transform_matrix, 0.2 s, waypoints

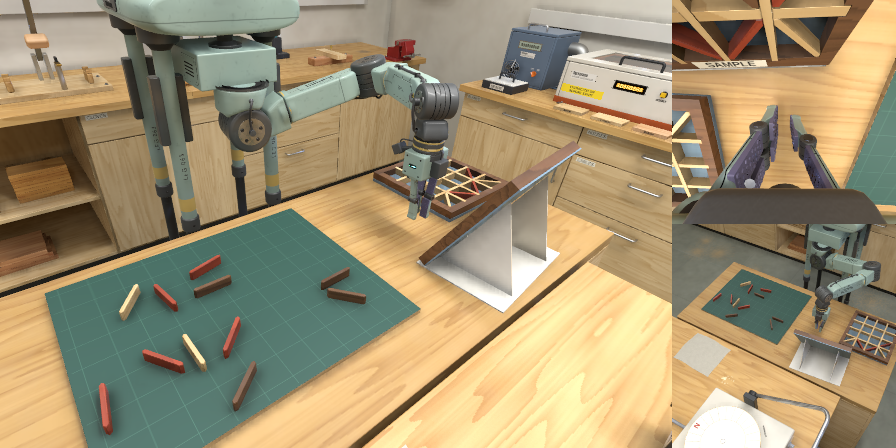R 649 202 80, 0 0 -100, 8 -100 0, 15. Base. Camera 1146 -441 548, -65 53 -55, 61 79 4
matrix: 0.997 0.079 -0.003 0.649 0.079 -0.997 0.005 0.202 -0.003 -0.005 -1.000 0.080; gripper: 0.015
base: 0.000 0.000 0.000

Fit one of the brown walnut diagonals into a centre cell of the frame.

matrix: 0.980 0.200 -0.004 0.664 0.200 -0.980 0.004 0.147 -0.003 -0.005 -1.000 0.080
